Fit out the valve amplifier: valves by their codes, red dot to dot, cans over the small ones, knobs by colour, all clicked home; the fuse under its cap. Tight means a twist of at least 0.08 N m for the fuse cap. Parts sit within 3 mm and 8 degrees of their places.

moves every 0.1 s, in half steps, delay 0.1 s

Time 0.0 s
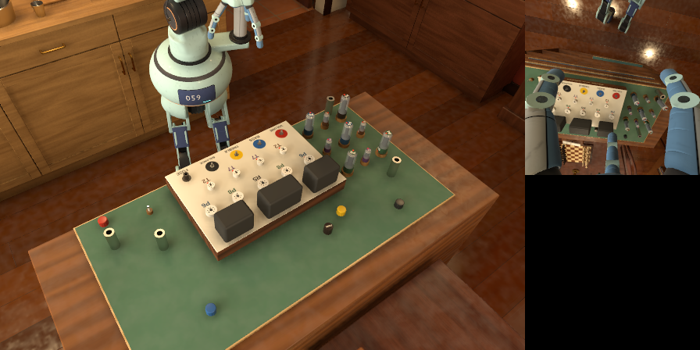C550 R484654517500600500597500526142t500418647i571541647m429541647e433591586

hold
B504501504
B514505515
B527510530
B540514544
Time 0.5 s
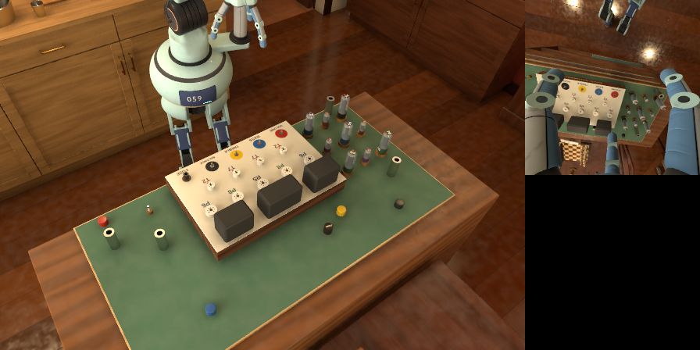C550 R488653516500600499596500529142t500418647i571541647m429541647e434591584

B549518553
B554520559
B555520560
B552519557
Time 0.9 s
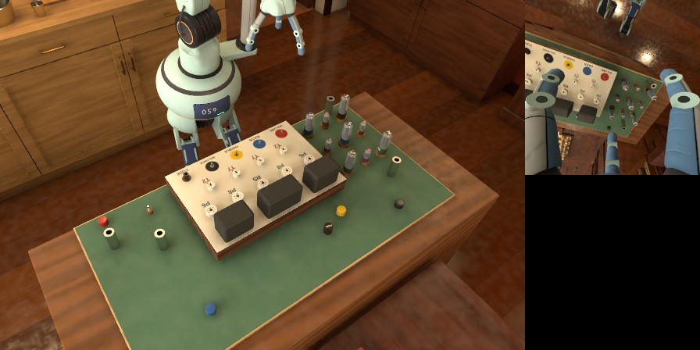C550 R514654506500600500590500544142t500418647i571541647m429541647e447591567

B547518551
B537514541
B524509527
B511504513
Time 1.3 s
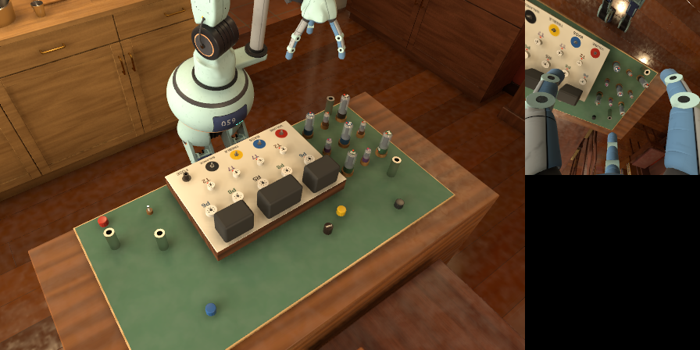C550 R538654501500600500583500556142t500418647i571541647m429541647e463591551

hold
hold
B500499499
B502500499
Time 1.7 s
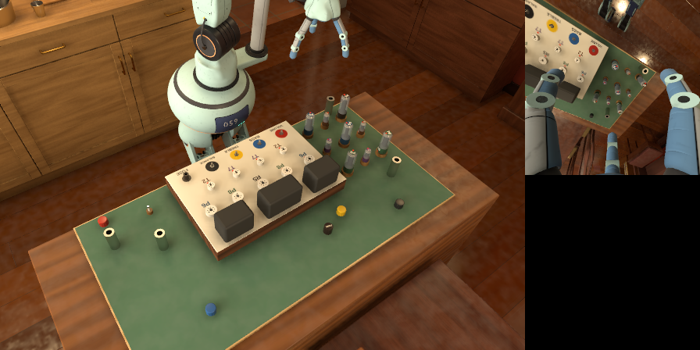C550 R538654503500600500582500557142t500418647i571541647m429541647e466591550

B503500500
B504500500
B504500500
B504500500
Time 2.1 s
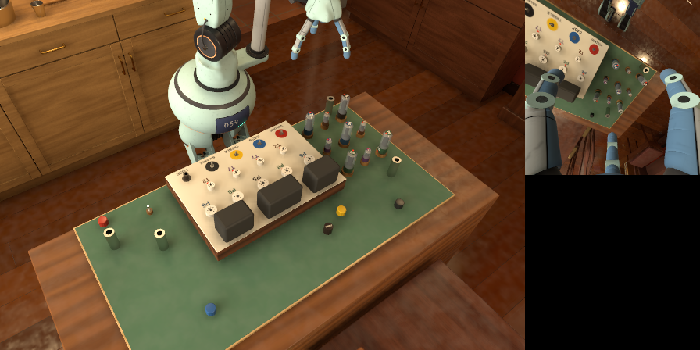C550 R539654501500600500582500557142t500418647i571541647m429541647e466591549

B505500500
B505500500
B505500500
B505500500
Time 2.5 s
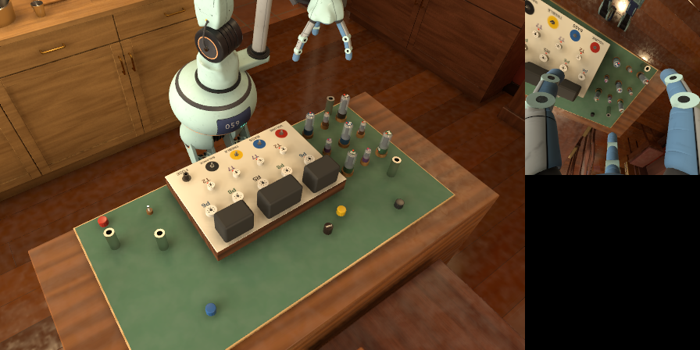C550 R540654499500600500582500557142t500418647i571541647m429541647e467591547

B505500500
B505500500
B505500500
B505500500
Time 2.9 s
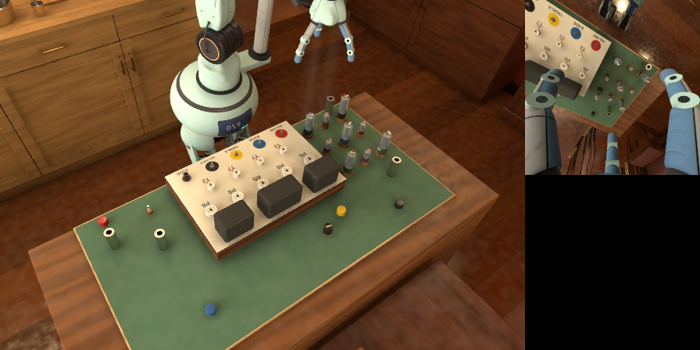C550 R541654498500600500582500557142t500418647i571541647m429541647e469591545

B505500501
B505500501
B505500500
B504500499
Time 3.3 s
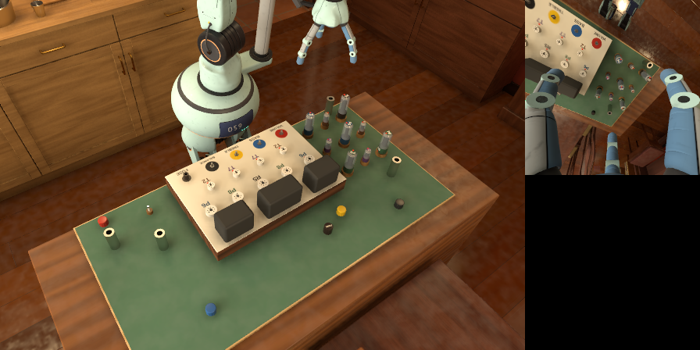C550 R543654496500600500582500557142t500418647i571541647m429541647e470591543

B504500500
B503500500
B503500500
B503500500
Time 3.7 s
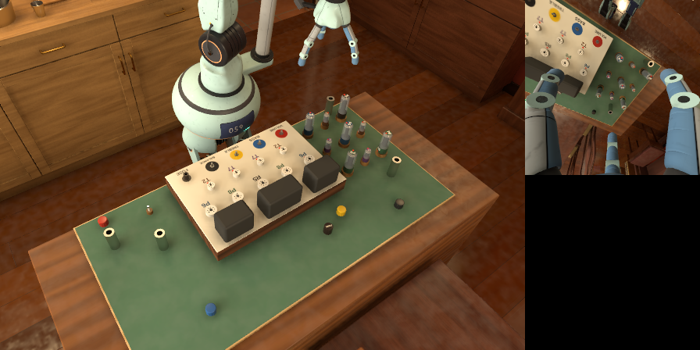C550 R544654494500600500582500557142t500418647i571541647m429541647e471591542

hold
B501500500
hold
hold
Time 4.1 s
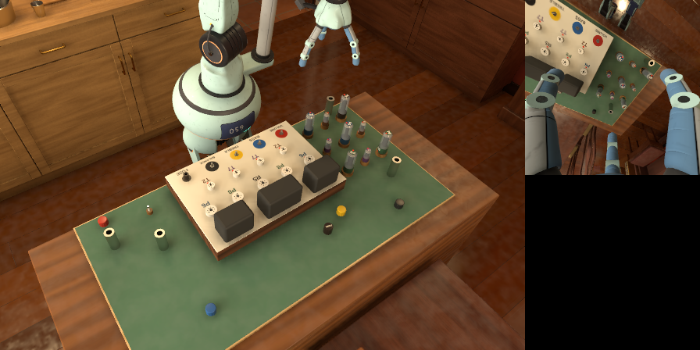C550 R544654494500600500582500557142t500418647i571541647m429541647e471591541

hold
E495500
E474498
E442495
E413492
E399491
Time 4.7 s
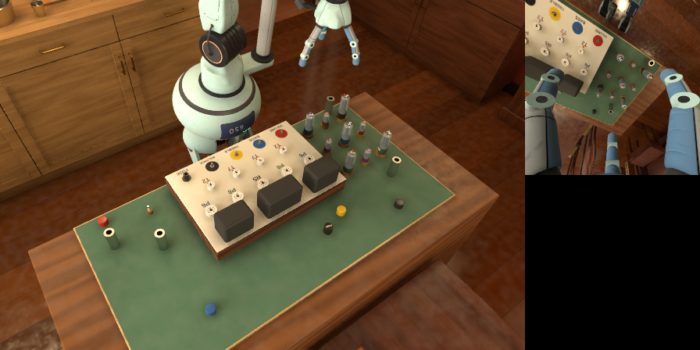C550 R544654494500600500582500557142t500418647i571541647m429541647e471591541

E406492
E432494
hold
hold
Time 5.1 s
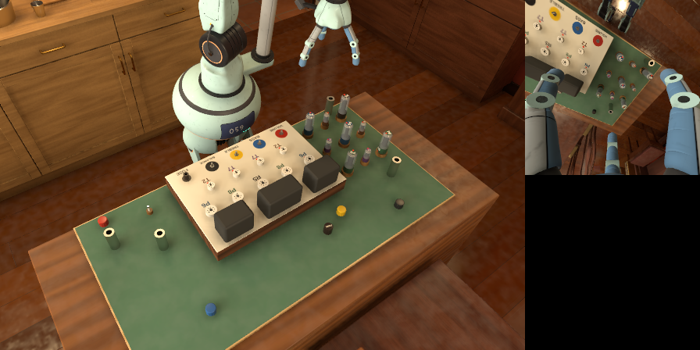C550 R544654494500600500582500557142t500418647i571541647m429541647e471591541

hold
hold
hold
hold
R500502500500502500500t500501500i499500500m501500500
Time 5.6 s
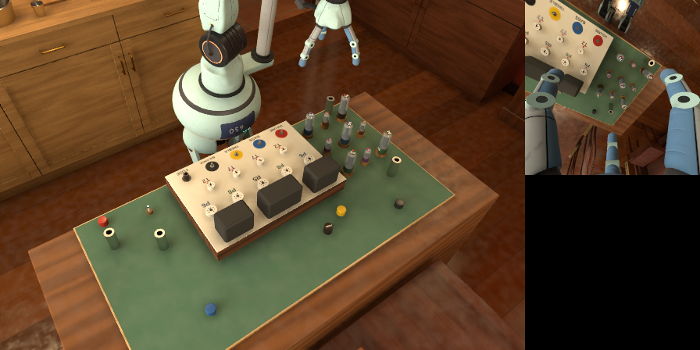C550 R544654494500600500582500557142t500418647i571541647m429541647e471591541

R498514504500510500500t500512500i490494500m510494500
R497532510500520500500
R495558514500532500500t500510499i491495499m509495499
R495580516500542500500t500507499i491495499m509495499
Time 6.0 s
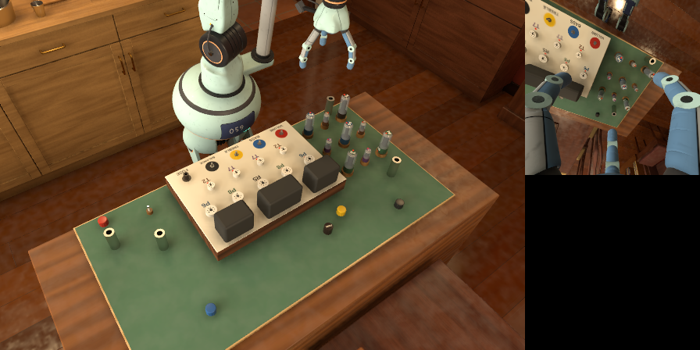C550 R544659495500600500588500548126t500429647i561535647m439535647e471591542

R493592519500546500500t500506500i490495500m510495500
R493594519500548500500t500505500i490494500m510494500
R493594519500550500500t500506500i489494500m511494500
R493596519500550500500t500507500i490494500m510494500
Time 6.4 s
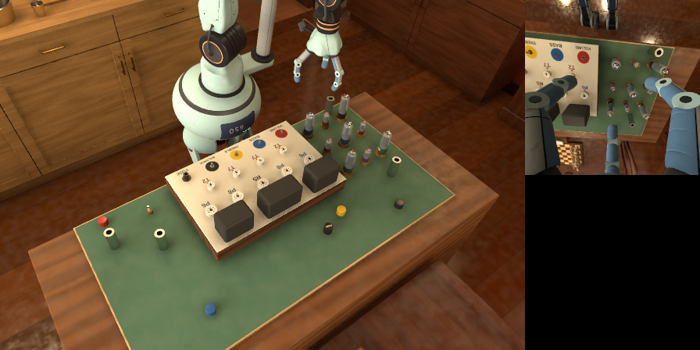C550 R542679499500600500599500514104t500437647i550529647m450529647e471591541

R493594519500548500500t500508500i490494500m510494500
R495594516500548500500t500509500i490494500m510494500
R495582512500542500500t500509500i490494500m510494500
R497570510500534500500t500509500i490494500m510494500
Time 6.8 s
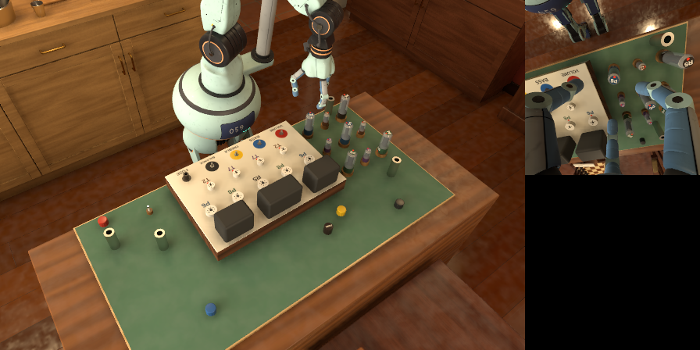C550 R541700503499600500597501477078t500447646i538522647m462522647e476591538

R498548506500520498500t500511500i496497500m504497500
R498534502t500512500i496498500m504498500
R498516500t500508500i499500500m501500500
R500504500t500508498i486492496m514492496
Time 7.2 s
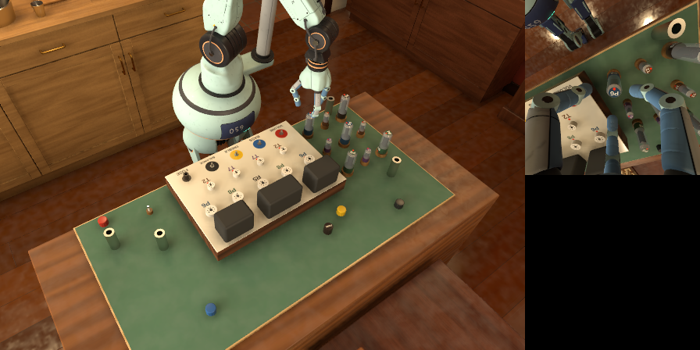C550 R541710504500600500594500465058t500460647i531518647m469518647e482592535

Rt500504500i499499500m501499500
Rt500511498i488493496m512493496
Rt500500501i506503502m494503502
Rt500498501
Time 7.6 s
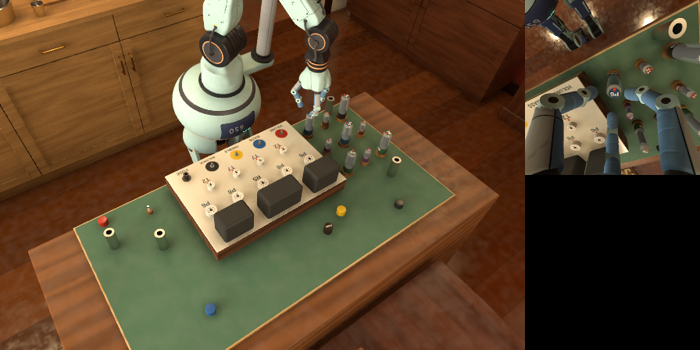C550 R541710504500600500594500465039t500470645i523513645m477513645e482592535

hold
hold
Ri501501500m499501500
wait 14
R502526500t500512500i489494500m511494500
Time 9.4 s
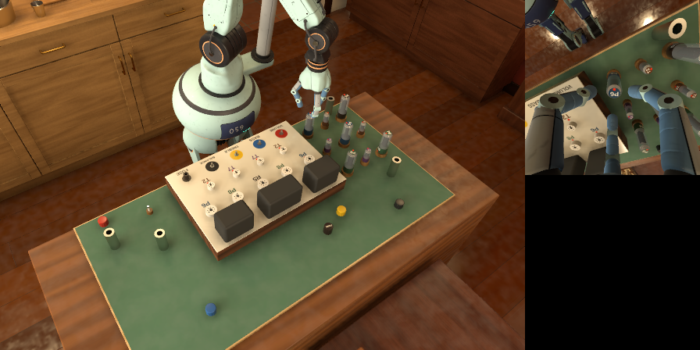C550 R541710504500600500594500465053t500466647i530517647m470517647e482592535

R502550500
R502550500t500513500i489493500m511493500
R502536500500498500500t500505499i494496498m506496498
R500518502t500516493i480488489m520488489
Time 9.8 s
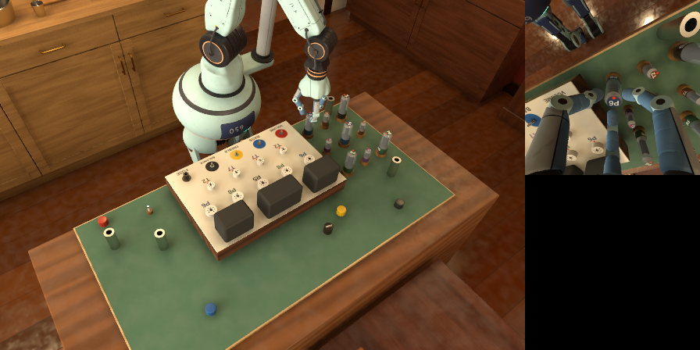C550 R541718504500600500594500465030t500477647i520512647m480512647e487594532

Rt500528484i466481475m533481475
Rt500534477i460477465m540478465
hold
Ri461477465
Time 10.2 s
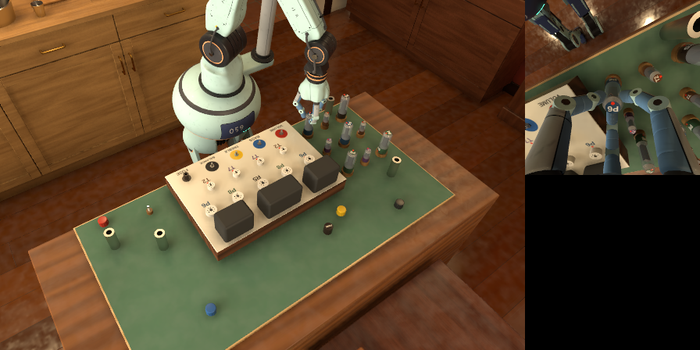C550 R541720504500600500594500466023t500481645i517510645m483509645e489594531

R500496500m539478465
R500476498
R498452496500498500500
R487432483500494500500
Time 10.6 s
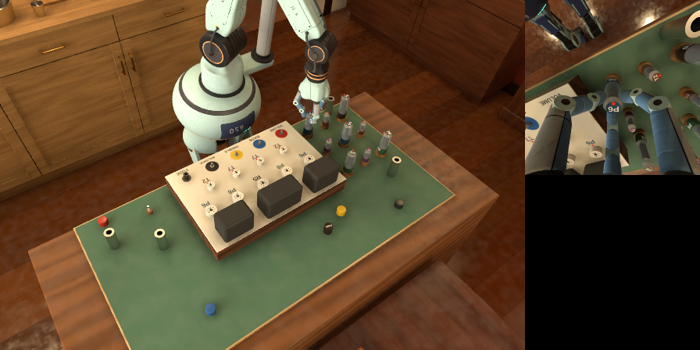C550 R541718504500600500594500466022t500482645i517510645m483510645e488594532

R473422466500492500500
R458436447500490500500
R449454432500490502500
R442470424500490502500
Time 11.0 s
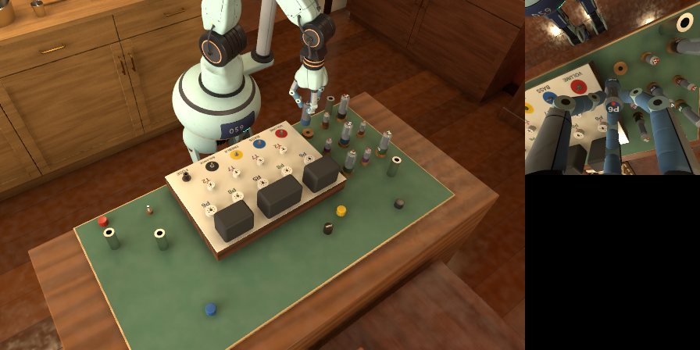C550 R536703497500600500596500472022t500482645i517510645m483510645e477591538

R440480420500490502500
R438484418498490500500
R438488418498490500500
R436490419498490502500
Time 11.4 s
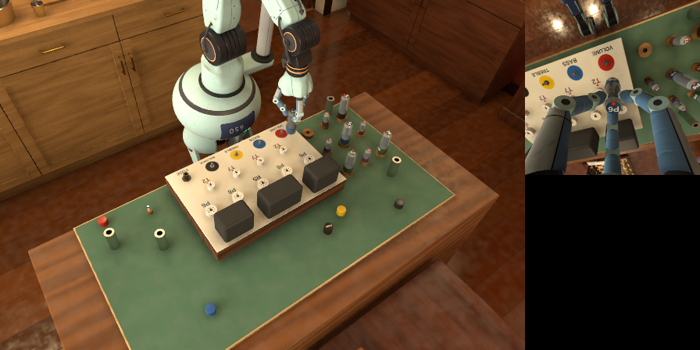C550 R522698480500600501598500479022t500482645i517510645m483510645e476591539

R436492419498490502500
R435492417498492502500
R436494419500492502500
R436498419500490502500
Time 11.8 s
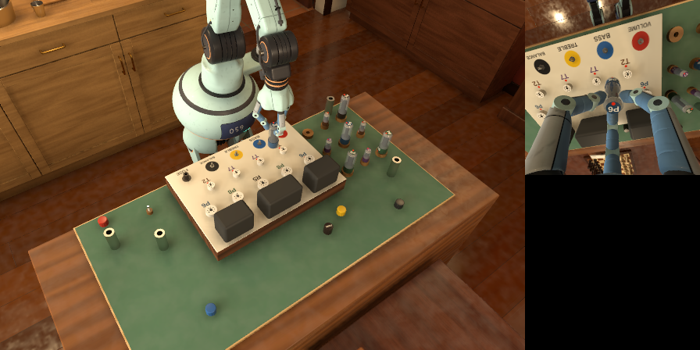C550 R508695462500600500599500486022t500482645i517510645m483510645e479592533

R435500417498490502500
R437500417498490502500
R437502417498490500500
R436506419498490500500
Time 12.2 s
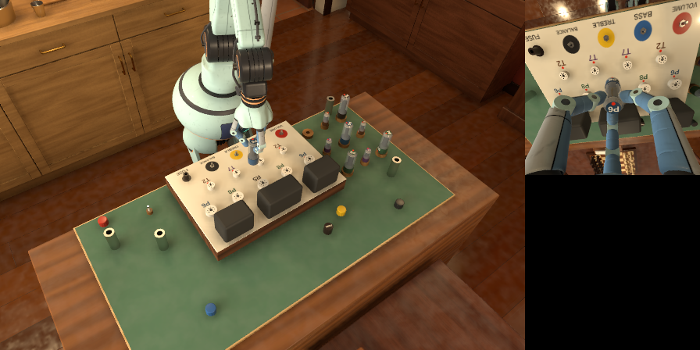C550 R494694444500600501600500494022t500482645i517510645m483510645e480595521

R436506419498490502500
R438508418498490502500
R438510420498490500500
R442514426498492500500
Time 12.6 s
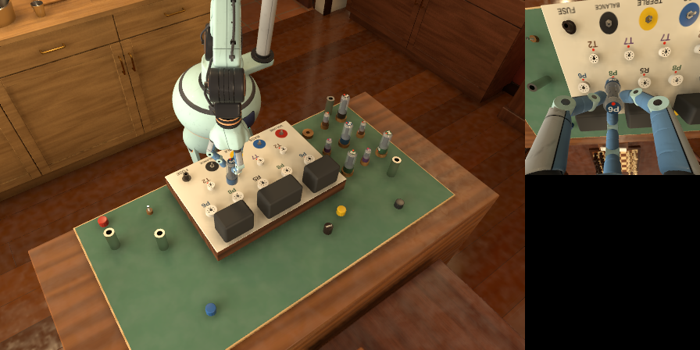C550 R480695427500600501600500502022t500482645i517510645m483510645e478601507

R449516436498494502500
R464518455498496502500
R482516475500498500500t500532479i461476464
R493510490
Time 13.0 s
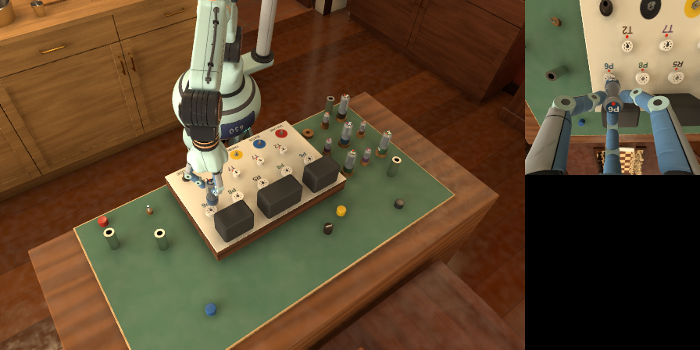C550 R470699413500600500600500507022t500482645i517510645m483510645e475608495

hold
hold
hold
hold
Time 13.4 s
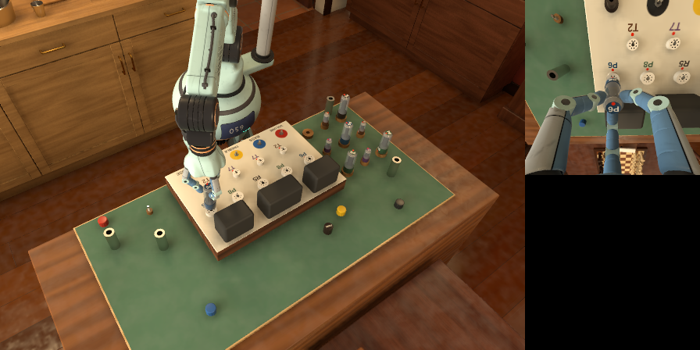C550 R469700412500600500600500507022t500482645i517510645m483510645e474609493

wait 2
R500506502
R500514504500502500500
R500520502
R500524500
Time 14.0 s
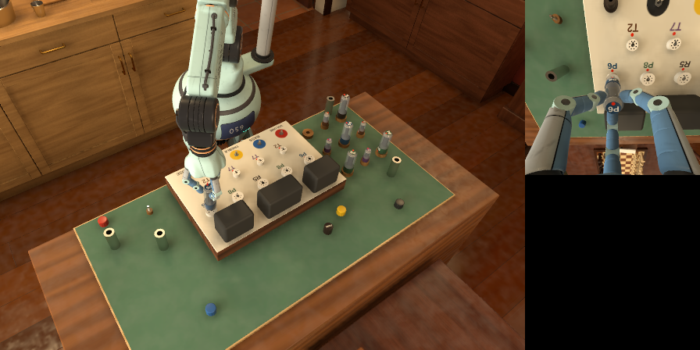C550 R469701412500600500600500506022t500482645i517510645m483510645e474609493

R500528500
R500530500
R500530500
R500530500
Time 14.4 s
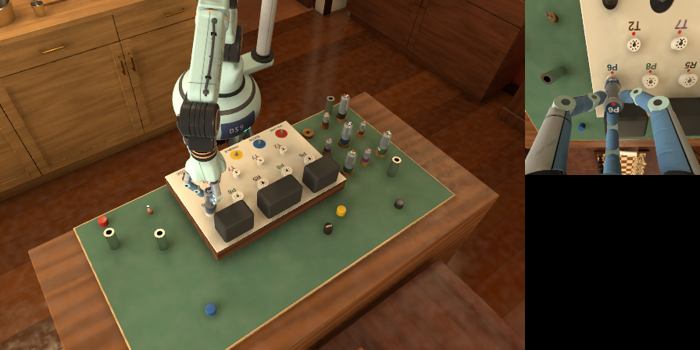C550 R469705412500600500600500506022t500482645i517510645m483510645e474610492

R500526502
hold
hold
R500510500
R500498500
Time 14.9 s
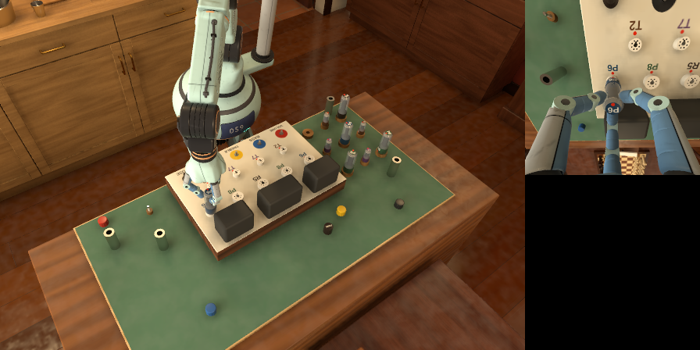C550 R469706412500600499600500506022t500482645i517510645m483510645e474610492

R500496500
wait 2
R500498502t500518491i477487486m523487486
R500500502t500500499i499500500m501500500
Rt500498500i501501500m499501500
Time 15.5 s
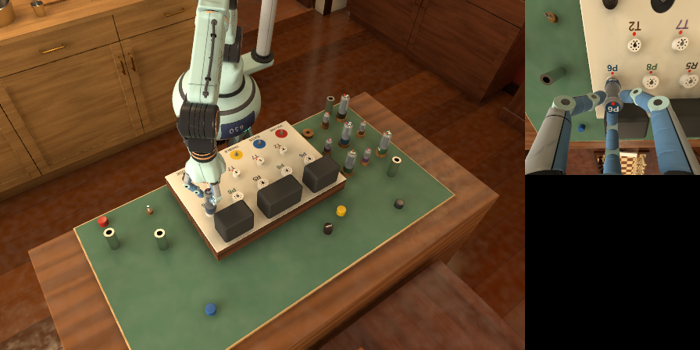C550 R469705412500600500600500506023t500481645i517510645m483510645e474610492

R500502500t500496500i503502500m497502500
R500502500t500490500i509505500m492505500
R500496500t500486500i512507500m488507500
R502474500t500490501i509505501m491506501
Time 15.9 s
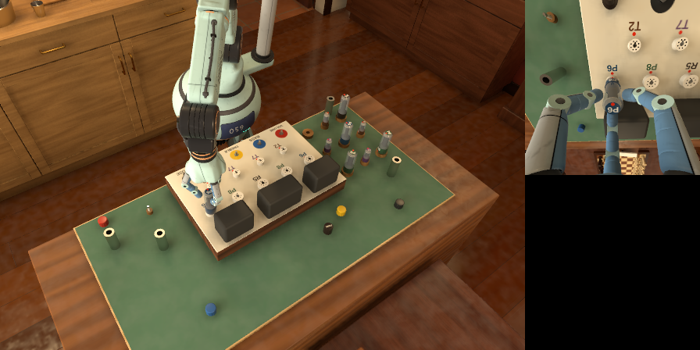C550 R469706412500600500600500506037t500473645i523514646m477513646e474610492

R506452504500496500500m495503501
R536450519500486500500
R569462537500480500500
R588482547500476500500
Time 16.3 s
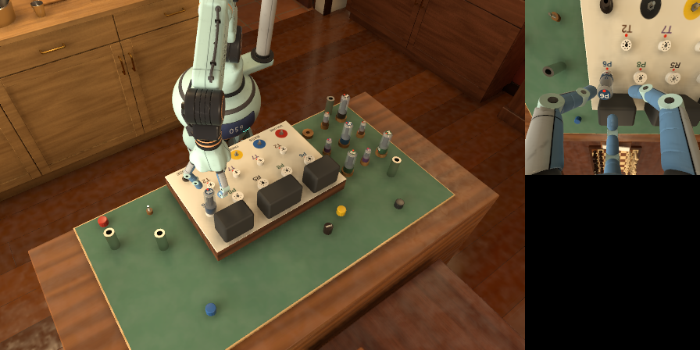C550 R474697415500600500599500513053t500466646i530517647m470517647e475607496

R594498551500474500500
R592506551500474500500
R592508551502476500500
R592508551502476500500
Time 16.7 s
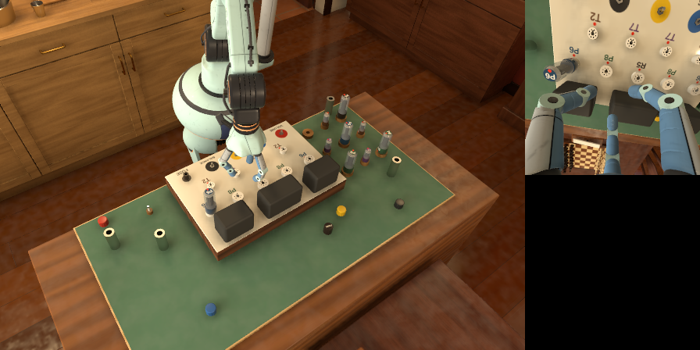C550 R494696426499600499595501531053t500466646i530518647m470518647e482602505

R596508551500474498500
R594506551500474498500
R594508553502474498500
R592508551502476498500
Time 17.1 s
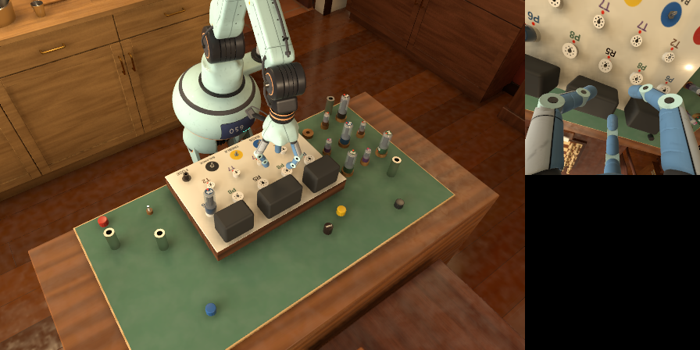C550 R515698437499600499587501549053t500466646i530518647m470518647e487600511

R594508551502476500500
R594508551500476500500
R594508551500476498500
R592506551502474498500
